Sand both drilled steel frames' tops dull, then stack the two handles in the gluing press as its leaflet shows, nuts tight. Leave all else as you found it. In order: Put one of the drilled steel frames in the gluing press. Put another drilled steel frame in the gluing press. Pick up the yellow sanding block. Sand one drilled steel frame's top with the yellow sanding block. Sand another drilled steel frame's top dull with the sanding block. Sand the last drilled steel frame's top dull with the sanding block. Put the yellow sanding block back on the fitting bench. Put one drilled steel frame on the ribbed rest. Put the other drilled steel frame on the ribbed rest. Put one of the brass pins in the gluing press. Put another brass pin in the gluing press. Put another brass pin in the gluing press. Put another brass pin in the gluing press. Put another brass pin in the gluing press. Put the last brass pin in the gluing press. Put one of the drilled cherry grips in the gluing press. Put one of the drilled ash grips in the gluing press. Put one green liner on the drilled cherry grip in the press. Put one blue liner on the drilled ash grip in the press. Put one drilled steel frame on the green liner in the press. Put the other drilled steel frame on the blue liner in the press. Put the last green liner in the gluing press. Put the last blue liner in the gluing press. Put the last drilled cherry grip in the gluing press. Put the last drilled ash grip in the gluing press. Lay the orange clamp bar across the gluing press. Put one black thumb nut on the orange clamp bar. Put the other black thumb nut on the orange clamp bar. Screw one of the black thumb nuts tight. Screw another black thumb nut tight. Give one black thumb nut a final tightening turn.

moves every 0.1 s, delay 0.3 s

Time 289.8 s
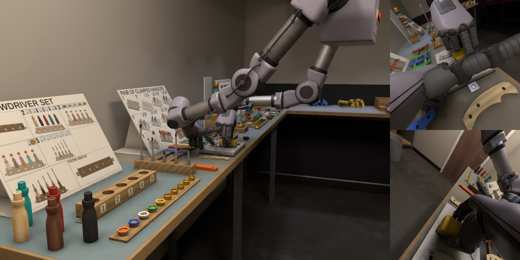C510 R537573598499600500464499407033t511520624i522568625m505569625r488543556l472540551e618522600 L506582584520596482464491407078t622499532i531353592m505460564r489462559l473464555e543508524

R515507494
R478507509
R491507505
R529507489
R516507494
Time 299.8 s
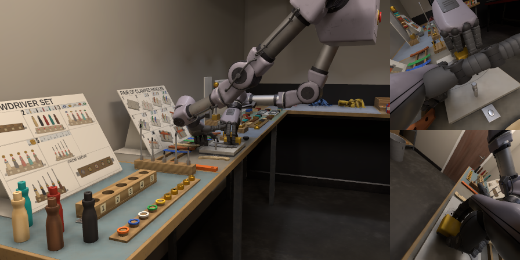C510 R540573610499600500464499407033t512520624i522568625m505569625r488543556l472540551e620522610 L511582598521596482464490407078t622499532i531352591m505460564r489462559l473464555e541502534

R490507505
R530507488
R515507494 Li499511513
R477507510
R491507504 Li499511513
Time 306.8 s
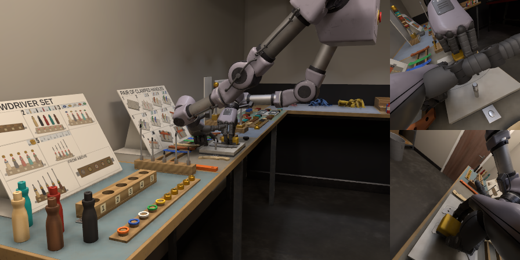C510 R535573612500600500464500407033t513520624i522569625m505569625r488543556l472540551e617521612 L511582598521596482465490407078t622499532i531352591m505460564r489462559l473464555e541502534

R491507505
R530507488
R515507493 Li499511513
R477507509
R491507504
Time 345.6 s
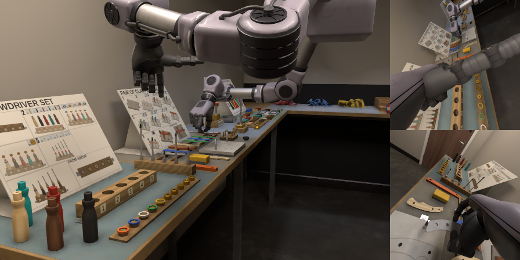C510 R504563593500600500442500419009t515528609i522561610m505544565r488542558l472539553e592515591 L477516455503598483515483403076t622499532i530357597m505460564r489462559l473464555e530487387

R456499466t503516493i499485492m500501498r500501499l500500499
R455499465
R457501466
R467508474
R478516482
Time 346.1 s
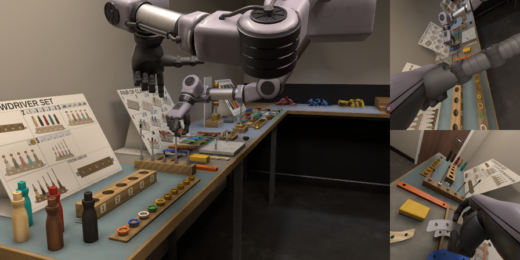C510 R481563574501600499441500419010t515528609i522561610m505545563r488543557l472540551e571513578 L477516455503598483515483403076t622499532i530357597m505460564r489462559l473464555e530487387

R490523492
R497526497
R500527500
R500524500
R500515501
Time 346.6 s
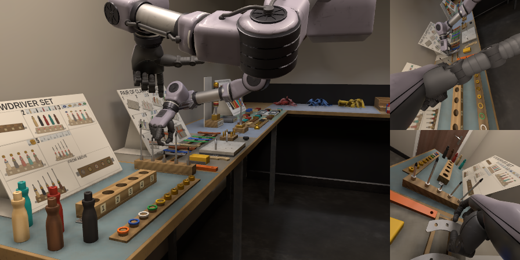C510 R469570564501600499441500419010t515528609i522561610m505545563r488543556l472540551e556506572 L477516455503598483515483403076t622499532i530357597m505460564r489462559l473464555e530487386

hold
hold
hold
R500503500
R500505500501501500500
R500506500
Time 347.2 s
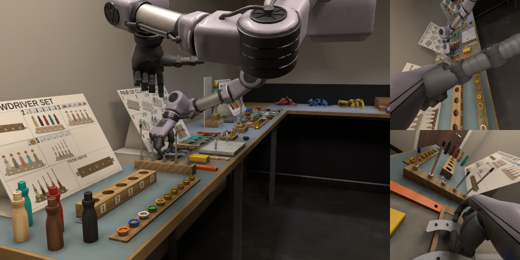C510 R469578564500600499441500419010t515528609i522561610m505545563r488543556l472540551e553503573 L477516455503598483515483403076t622499532i530357597m505460564r489462559l473464555e530487386

R501506500
R500503500
hold
hold
R500500500
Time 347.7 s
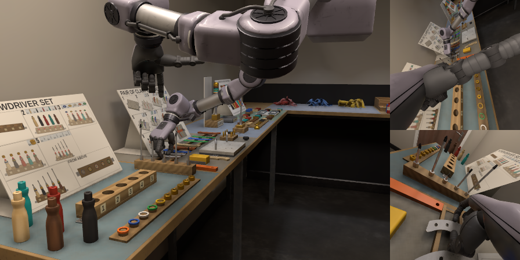C510 R469580564500600500440500420010t515528609i522561610m505545563r488543556l472540551e553503573 L477516455503598483515483403076t622499532i530357597m505460564r489462559l473464555e530487386

Rt502512495i499489494
Rt501504498i500496498
R500497500t500499500i500501500
R499484500
R501469502
R506458508500501500500t501500500i500502500m500499503r500499503l500499502
R514458517500502500500t500502500m500498507r500498506l500499504
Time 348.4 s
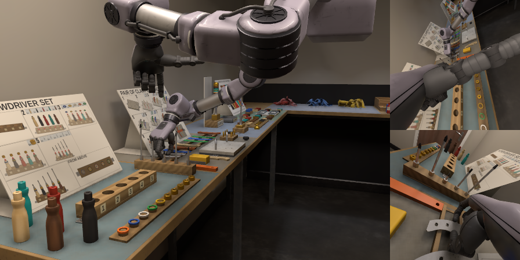C510 R469580564500600500440500420010t515528609i522561610m505545563r488543556l472540551e553503573 L477516455503598483515483403076t622499532i530357597m505460564r489462559l473464555e530487386

R524471529500504500500i500501499m500498507r500497507l500499504
R532486541499506499500i500500499m500499507r500498506l500499505
R536498545499506499500m500500505r500499504l500499504
R536500547500506499500l500499504
R535501545500506499500
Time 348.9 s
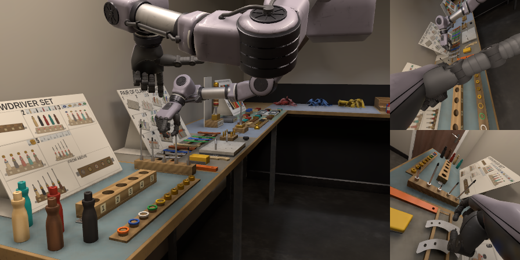C510 R476562573499600501437500422009t515529609i522563610m505543569r489541563l473539555e564511574 L477516455503599483515483403076t622499532i530357597m505460564r489462559l473464555e530487386

R535501545499506500500m500500501
R535501545500506500500
R536501545500506500500
R535501545500506500500
R535500546500506500500
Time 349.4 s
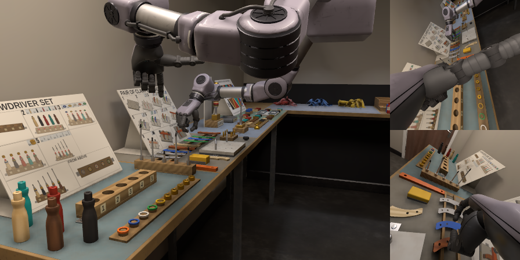C510 R493562597500600500429500430008t515530609i522563609m505543574r489540566l473538560e581513589 L477516455503599483515483403076t622499532i530357597m505460564r489462559l473464555e530487386

R536500546500506500500
R536501545500506500500
R535501545500506499500
R535501546500506499500
R534500545500505500500
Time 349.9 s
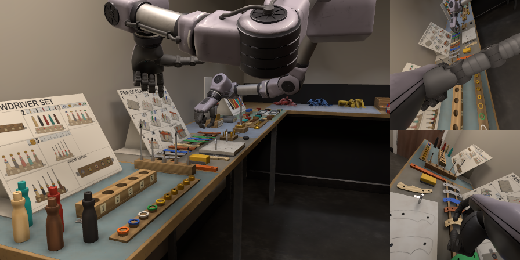C510 R511562620499600500421499438008t515530609i522563609m505543574r489540566l473538560e597509602 L477516455503599483515483403076t622499532i530357597m505460564r489462559l473464555e530487386

R536501544500506500500
R535500545501506500500
R535502545501506500500
R530507539500505500500
R524514530500504500500
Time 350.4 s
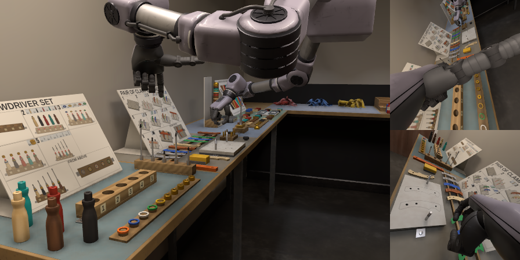C510 R529562644500600499415499447008t515530609i522563609m505543574r489540566l473538560e608501613 L477516455503599483515483403076t622499532i530357597m505460564r489462559l473464555e530487386

R514522518
R505526507
R500519500
hold
hold
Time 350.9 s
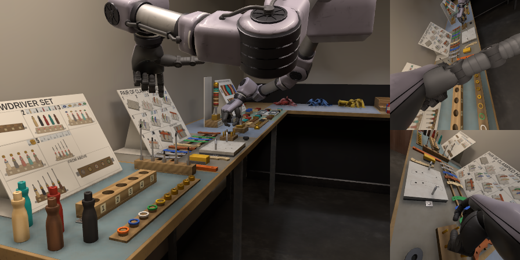C510 R541568660499600499412499452008t515530609i522563609m505543574r489540566l473538560e609496617 L477516455503599483515483403076t622499532i530357597m505460564r489462559l473464555e530487386

hold
R499507499
R499513499500501500500
R499515499
R500513500
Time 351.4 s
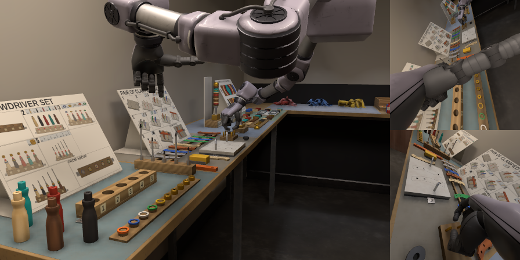C510 R541572660500600500412499452008t515530609i522563609m505543574r489540566l473538560e606497617 L477516455503598483515483403076t622499532i530357597m505460564r489462559l473464555e530487386

R500507501
hold
hold
Rt501502499i500498500
Rt501505499i500495500
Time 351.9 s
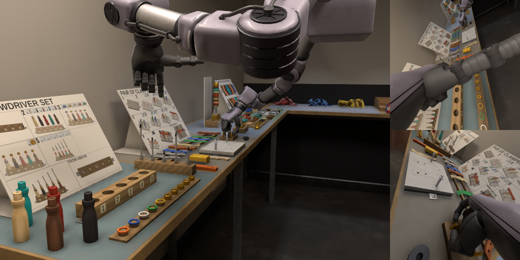C510 R541578660499600500412499453008t515530609i522563609m505543574r489540566l473538560e601498616 L477516455503598483515483403076t622499532i530357597m505460564r489462559l473464555e530487386

hold
Ri500495500
Rt500502500i500495500
Ri500495500
Rt499503500i499495500
Rt500503500i500495500
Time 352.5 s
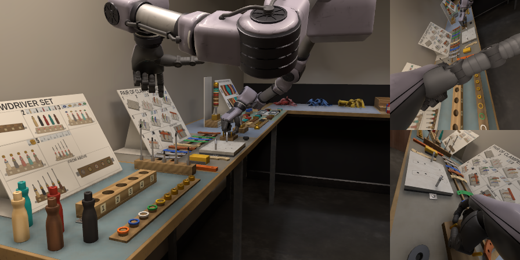C510 R541578660500600500412499453001t516534608i522557610m505543574r489540566l473538560e601498616 L477516455503599483515483403076t622499532i530357597m505460564r489462559l473464555e530487386

Rt500500499i500499499
Rt501502498i500497497m500500499r500500499l500500499
Rt501505497i500495496m500500497r500500497l500500497
Rt501506498
Rt501507498i500494497m500500497r500500497
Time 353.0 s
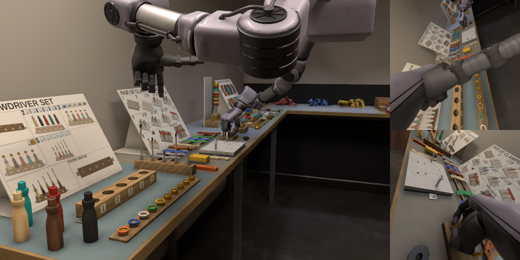C510 R541578660499600500412499453000t515535608i521553610m505543574r489540566l473538560e601498616 L477516455503598483515483403076t622499532i530357597m505460564r489462559l473464555e530487386

Rt501506498m500500497r500500497l500500498
R500498500m500500497l500500498
R500486501t501503499i500495498m500500497r500500497l500500498
R500471500t501501499i500497498m500500497l500500498
R499459497r500501498l500501498
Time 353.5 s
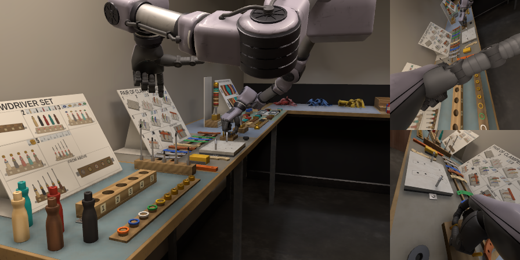C510 R541578660499600500412499453000t515537608i521553609m505543569r489540561l473538556e601498616 L477516455503598483515483403076t622499532i530357597m505460564r489462559l473464555e530487386

R495456489500499500500t501503499i500497498m500501498r500502499
R488466476499495500500t501504499i500496498l500501499
R481479463499491500500t501505499m500501498r500501499l500501499
R477492455499489500500t501505498i500495497
R476497453499490500500t501505498m500501498r500501498l500501499
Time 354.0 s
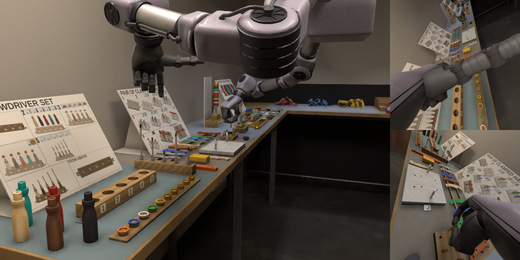C510 R539560657500600501412500452000t515536608i521552609m505544565r488542558l473538553e612496618 L477516455503599483515483403076t622499532i530357597m505460564r489462559l473464555e530487386

R475500452499490500500t501506497i499494496l500501499
R476500453499490500500i499493496l500501499
R476500454500490500500
R476500453500490500500
R475500452499490500500
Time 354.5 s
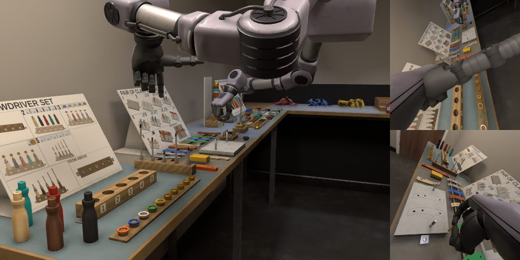C510 R528557633500600500422500437000t515537608i521552609m505545563r488543556l472540552e612501613 L477516455503598483515483403076t622499532i530357597m505460564r489462559l473464555e530487387

R476501455499490500500
R482507466500492501500
R488515476500495501500
R495522487499497500500
R498525495
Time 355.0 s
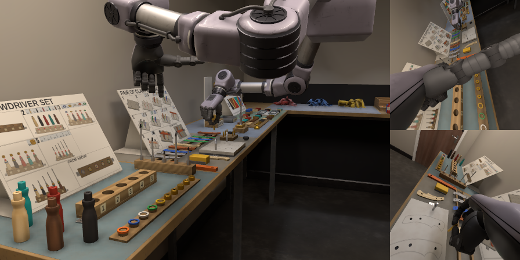C510 R516558610500600500435500424000t515537608i521552609m505545563r488543556l472540551e603510603 L477516455503598483515483403076t622499532i530357597m505460564r489462559l473464555e530487387

R500525500500500500500
R500523500
R500513500
hold
hold
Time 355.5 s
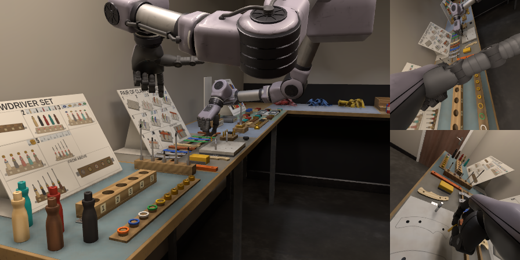C510 R514569605500600499437500422000t515537608i521552609m505545563r488543556l472540551e598514596 L477516455503598483515483403076t622499532i530357597m505460564r489462559l473464555e530487386

R500500500
R500501500
R501503496
R501504492
R501505493t503506498
R500505497
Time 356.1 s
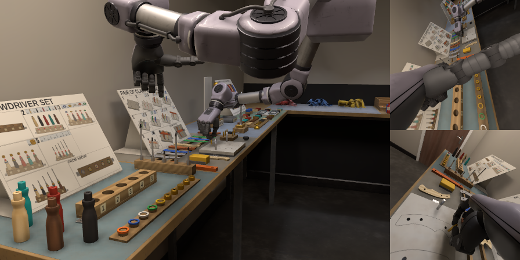C510 R514572605500600500437500422000t515537608i521552610m505545563r488543556l472540551e598514596 L477516455503599483515483403076t622499532i530357597m505460564r489462559l473464555e530487386

R499505499
R499504499
hold
R500501500
hold
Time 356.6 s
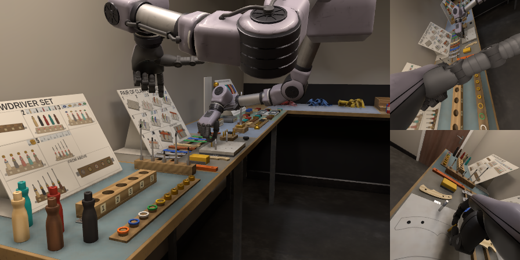C510 R514574602500600500437500422000t516537608i521552610m505545563r488543556l472540551e598515594 L477516455503598483515483403076t622499532i530357597m505460564r489462559l473464555e530487386

hold
R500503501
R501505502
R501504501
hold
hold
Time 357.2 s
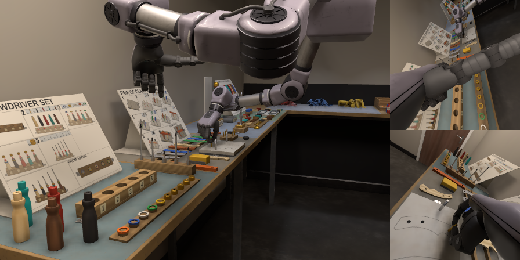C510 R514575603500600500437500422000t516537608i521552610m505545563r488543556l472540551e598515594 L477516455503599483515483403076t622499532i530357597m505460564r489462559l473464555e530487386

hold
Rt501503499i500497498
Rt499500500i500499500
Rt500499500i500501500
hold
Rt501499500i500501500
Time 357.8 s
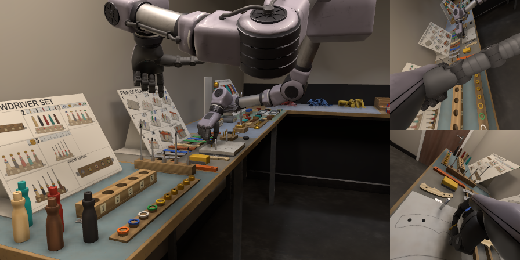C510 R514576603500600500437500422000t516536608i521552610m505545563r488543556l472540551e598515593 L477516455503598483515483403076t622499532i530357597m505460564r489462559l473464555e530487386

Rt500499500i500501500
Rt500495500i500506499m500500501
Rt500493500i501509499m500499505r500498504l500498504
Rt500495500m500498507r500497506l501498505
Rt500498500m500498508r500498507l501498506
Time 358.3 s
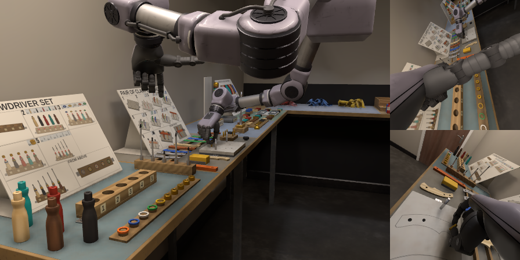C510 R514576603500600500437500422000t516534609i521554610m505545563r488543556l472540551e598515593 L477516455503598483515483403076t622499532i530357597m505460564r489462559l473464555e530487386

Rt500501500m500500506r500499506l500499504
Rl500500503
R500493500m500500502l500500502
R500481500m500500501r500500501
R504470505500501500500
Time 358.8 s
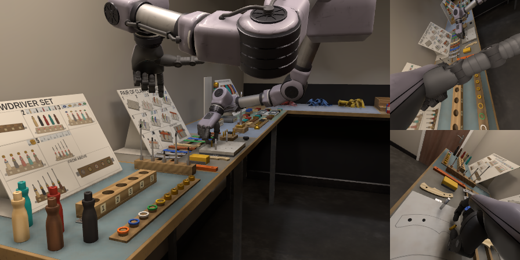C510 R514576603500600500437500422009t516529608i522563609m505543573r489540564l473538558e598515593 L477516455503598483515483403076t622499532i530357597m505460564r489462559l473464555e530487386

R511464512500503500500
R520470520500505500500
R529480527500508500500
R533490531499509500500
R535494533499509500500
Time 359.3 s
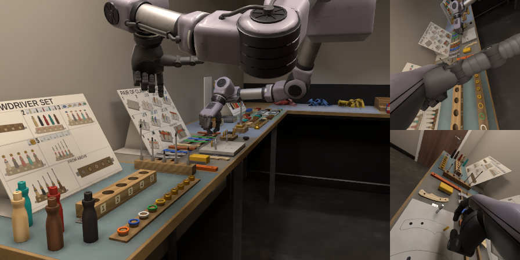C510 R517563606499600500435500424008t516530608i522563609m505544574r489540566l473538559e602513597 L477516455503599483515483403076t622499532i530357597m505460564r489462559l473464555e530487386

R531496530500508500500
R525497524500507499500
R515498515
R506499507500502500500
hold
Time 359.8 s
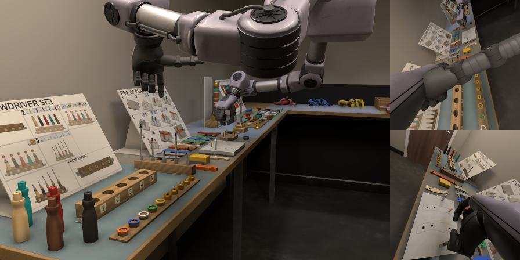C510 R533559622500600500425500434008t516530608i522563609m505544574r489540566l473538559e620504609 L477516455503599483515483403076t622499532i530357597m505460564r489462559l473464555e530487386

hold
R500500500
B503497500
B513489501
B526479501
B536471502
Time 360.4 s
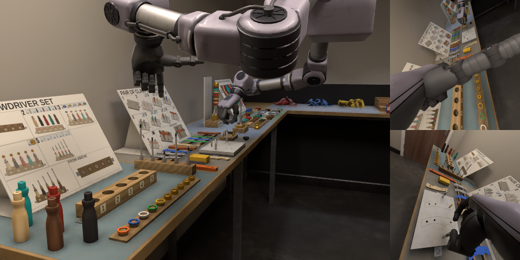C510 R536558624500600500423500437008t516530608i522563609m505544574r489540566l473538559e623501611 L477516455503599483515483403076t622499532i530357597m505460564r489462559l473464555e530487386

B539469502
B536472502
B526480502
B511491501
hold
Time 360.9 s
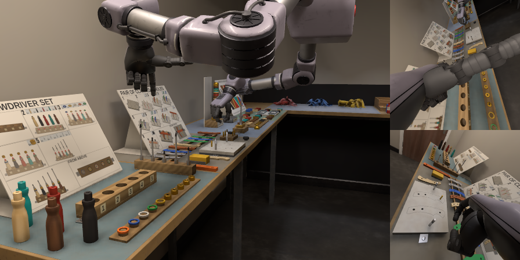C510 R527558639500600500423500436008t516530608i522563609m505544574r489540566l473538559e615501626 L469516468503599483516483403076t622499532i530357597m505460564r489462559l473464555e522487400

hold
hold
hold
hold
R510500510500503500500
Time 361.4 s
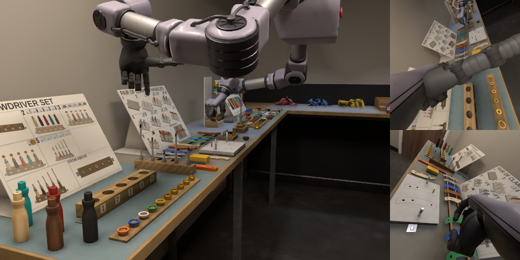C510 R522558646500600500423500436008t516530608i522563609m505544574r489540566l473538559e610501633 L465516475503598483516483403076t622499532i530357597m505460564r489462559l473464555e518487408

R522500521500506500500
R533500531500508500500
R536501535500509500500
R536503536500510500500
R533506533500510500500
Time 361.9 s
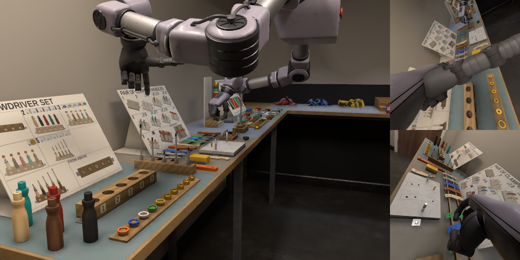C510 R528558651500600500420500440008t516530608i522563609m505544574r489540566l473538559e614498635 L465516475503599483516483403076t622499532i530357597m505460564r489462559l473464555e518487407

R524516523501507500500
R513525512501503500500
R504529503
R501526501
R500516500
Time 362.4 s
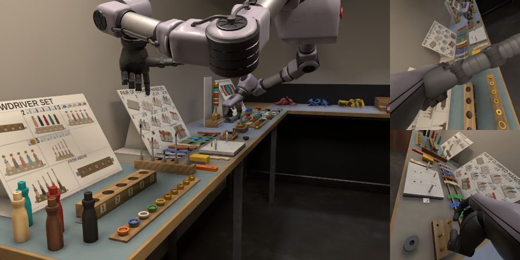C510 R543563667500600500412500453008t516530608i522563609m505544574r489540566l473538559e624488640 L465516475503599483516483403076t622499532i530357597m505460564r489462559l473464555e518487408

hold
hold
R499500500
hold
R500501500
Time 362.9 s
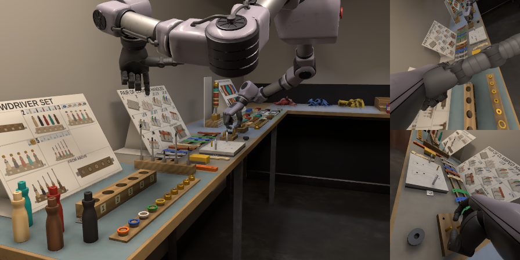C510 R544571667500600500412500453008t516530608i522563609m505544574r489540566l473538559e620495636 L465516475503598483516483403076t622499532i530357597m505460564r489462559l473464555e518487408

R500506499
R500512499
R499515499
R500513500
R500508500
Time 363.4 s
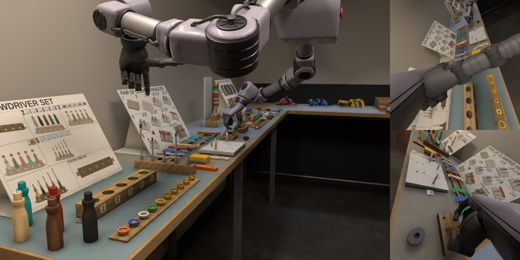C510 R544573667500600500412500453008t516530608i522563609m505544574r489540566l473538559e620496635 L465516475503599483516483403076t622499532i530357597m505460564r489462559l473464555e518487408

hold
hold
hold
hold
hold
hold
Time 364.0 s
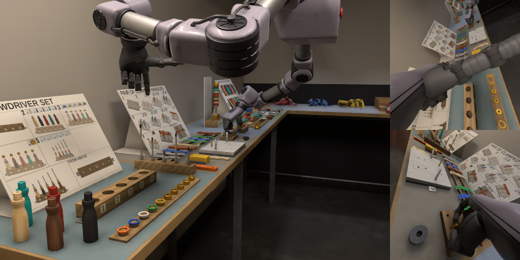C510 R544578667500600500412500453008t516530608i522563609m505544574r489540566l473538559e617499633 L465516475503599483516483403076t622499532i530357597m505460564r489462559l473464555e518487408

R500499499
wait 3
Rt500503500i500497500
Rt500505500i500496500
Ri500496500
Rt500503500i500495500
Rt500502500i500496500
Rt500502500i500495500
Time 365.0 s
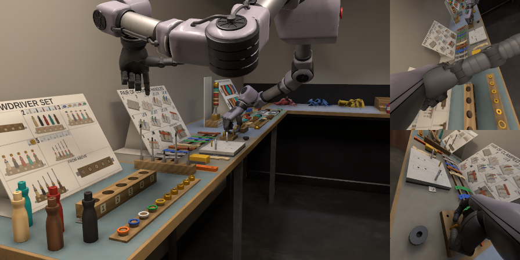C510 R544577667500600500412500453005t516532608i522560609m505544574r489540566l473538559e617499633 L465516475503598483516483403076t622499532i530357597m505460564r489462559l473464555e518487408

Rt500503500i500495500
Rt500504500i500495500
Rt500500499i500500499
Rt501502498i500498498m500500499r500500499l500500499
Rt501505496i500496496m500500497r500500497l500500497
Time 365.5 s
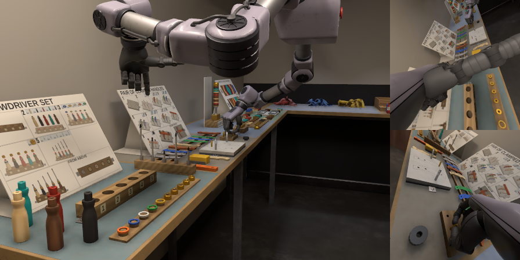C510 R544577667500600500412500453000t516536609i521554610m505544574r489540566l473538559e617499633 L465516475503598483516483403076t622499532i530357597m505460564r489462559l473464555e518487408

Rt501506497i500495497
Ri500494497m500500497r500500497
Rm500500497r500500497l500500498
R500491501m500500497l500500498
R501476501m500500497r500500497l500500498
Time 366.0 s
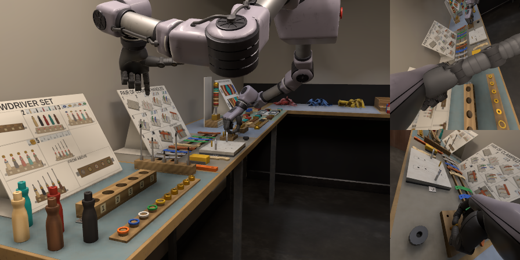C510 R544577667500600500412500453000t515537607i521553609m505544572r489540563l473538557e617499633 L465516475503598483516483403076t622499532i530357597m505460564r489462559l473464555e518487408

R500461497m500500497r500501497l500500498
R498453490500499500500
R494460475499496500500t501506498m500500497r500501498l500501498
R490475459499493500500
R487491447499491500500
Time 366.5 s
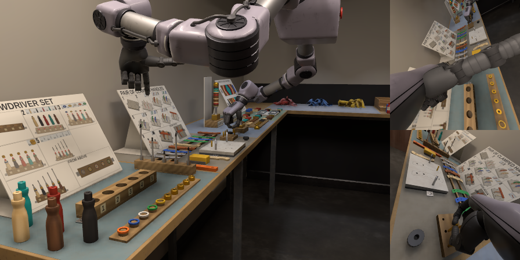C510 R544568667500600501412500453000t515537607i521553609m505544567r489540559l473538554e622493637 L465516475503599483516483403076t622499532i530357597m505460564r489462559l473464555e518487408

R487498444499490500500m500501498r500501499l500501499
R487500445499490500500
R486500444499490500500
R486500444499491500500
R486499444499491500500
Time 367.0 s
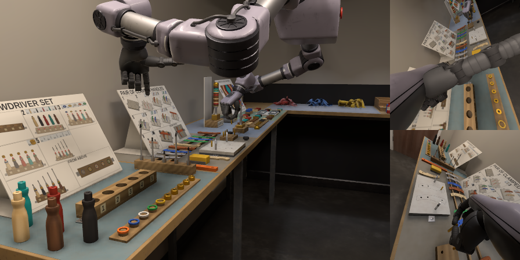C510 R539557646500600501418501442000t515538608i521553609m505544564r488542557l473539552e628486639 L465516475503598483516483403076t622499532i530357597m505460564r489462559l473464555e518487408

R487500445499491500500
R486500445500490500500
R488503449500491500500
R489509458499493500500
R494517473499495500500
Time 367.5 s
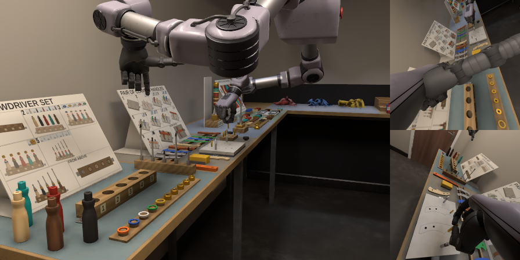C510 R533557617500600500429500430000t515538608i521553609m505545563r488542556l472539552e625501628 L465516475503598483516483403076t622499532i530357597m505460564r489462559l473464555e518487408

R497523486
R500526496
R500527500
R500521500
hold
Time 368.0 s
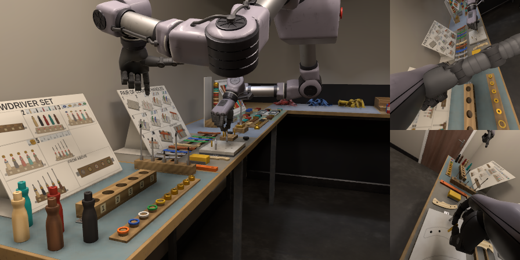C510 R529563598500600500437500422000t515538608i521553609m505545563r488542556l472539552e619514611 L464516475503598483516483403076t622499532i530357597m505460564r489462559l473464555e518487408

hold
R500500501
Rt502505498i499493496r500501499l500501499
R500500500
R500501497
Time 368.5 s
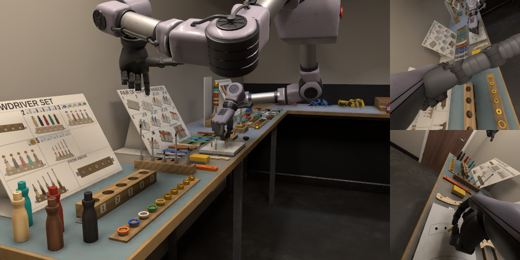C510 R529571598500600500437500422000t515538608i521553609m505545563r488542556l472539552e619516607 L465516475503599483516483403076t622499532i530357597m505460564r489462559l473464555e518487408

R501504493
R501505492
R500505495
R499504498
R499504499
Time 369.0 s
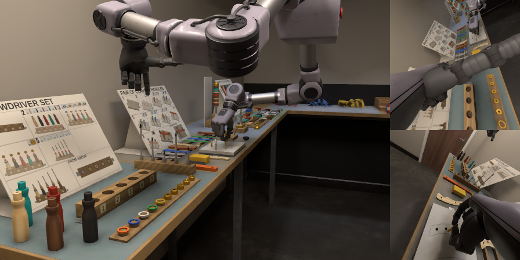C510 R529572597500600500437500422000t515537608i521552609m505545563r488543555l472540551e619517606 L465516475503598483516483403076t622499532i530357597m505460564r489462559l473464555e518487408

R499504500
hold
hold
hold
R501503501
